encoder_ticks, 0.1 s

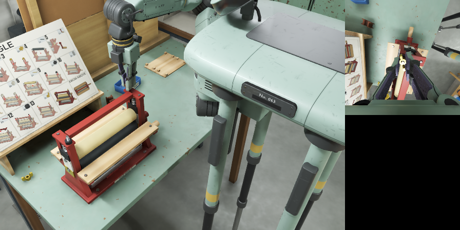R joints 52 119 -55 126 -46 97 165, 485 129 272, 0 0 -100, -98 -19 0, 13. Torso joints 618. Base. Camera -205 701 928, 48 -56 -67, -76 -65 0
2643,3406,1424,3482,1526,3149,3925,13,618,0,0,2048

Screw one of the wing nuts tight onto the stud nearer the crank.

2643,3406,1424,3482,1526,3149,3925,44,618,0,0,2048
